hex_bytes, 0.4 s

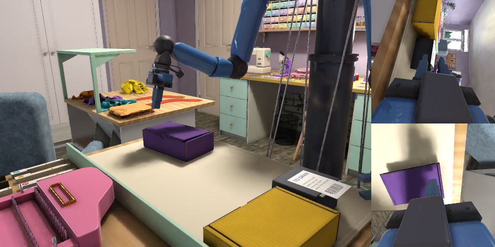R -120 254 1094, -19 97 -18, -72 -1 69, 0. L 382 330 577, -99 14 5, -14 -98 15, 28. Base. Camera 423, -1 29 96, 100 3 0

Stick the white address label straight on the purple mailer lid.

800800800800800800FF780A8099C8800800800B3B800800800
